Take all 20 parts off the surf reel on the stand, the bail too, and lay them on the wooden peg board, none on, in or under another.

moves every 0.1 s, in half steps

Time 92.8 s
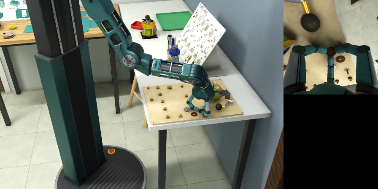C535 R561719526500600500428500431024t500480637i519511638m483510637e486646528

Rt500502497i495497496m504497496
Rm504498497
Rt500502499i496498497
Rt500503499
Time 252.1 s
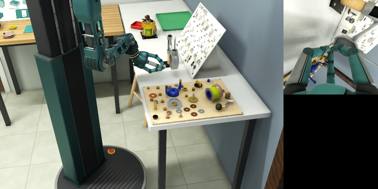C535 R519705604589546507546412493010t500488651i512507652m488507652e448656539

R495490479532528522500
R500486476535532522500
R505482472535534522500
R511482470535534522500
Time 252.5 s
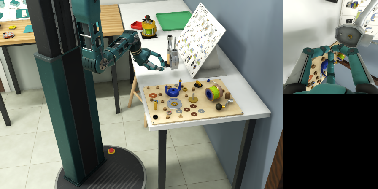C535 R519702598580561500555428457010t500488651i512507652m488507652e446656536

R517482472535534522500
R520480469535536520500
R525480469534538518500
R529482468534538518500
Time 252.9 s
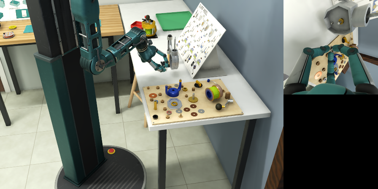C535 R522698592569573498548452427010t500488651i512507652m488507652e445656534

R533484470534538518500
R536488471533538516500
R538490474533538516500
R539494476533536516500
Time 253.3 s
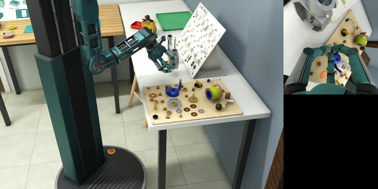C535 R529696586559581499532475408010t500488651i512507652m488507652e446656536

R540498477533536516500
R541502482533534516500
R539504486531532517500
R538506489530530516500
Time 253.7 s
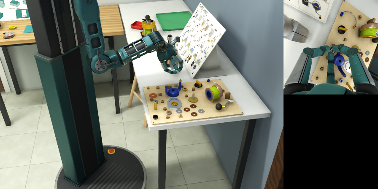C535 R538696582547588507505505400010t500488651i512507652m488507652e450656538

R536510492528528517500
R533514495526524516500
R528514498526522516500
R524516500525522515500
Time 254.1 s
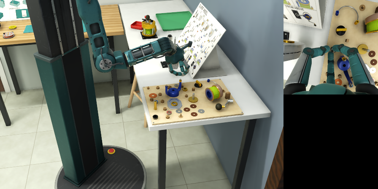C535 R544698581539591516486523404010t500488651i512507652m488507652e456656539

R523516501522520514500
R518518502522518514500
R516518502521516513500
R513516501518516512500
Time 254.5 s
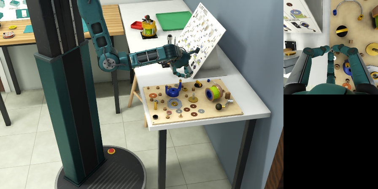C535 R549702582531591528468538413010t500488651i512507652m488507652e460655539

R511516502515514512500
R508516502513512508500
R506520501512510507500
R503524501510510508500
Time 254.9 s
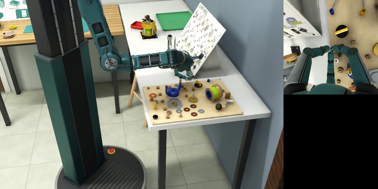C535 R551706582527590535457544421010t500488651i512507652m488507652e462655539

R503526501
R502524499502504503500
R500520500
R500516500
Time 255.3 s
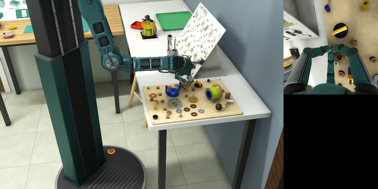C535 R551711582526590536452544424010t500488651i512507652m488507652e464655539

R500508500
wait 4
R498500501
hold
hold
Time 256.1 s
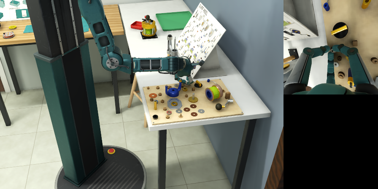C535 R551713582526590536453544424010t500488651i512507652m488507652e464655539

hold
Rt500496501i499500499m500500499
Rt500479503i515509502m485509502
Rt500461503i532518502m468519502
Rt500460500i536521500m464521500
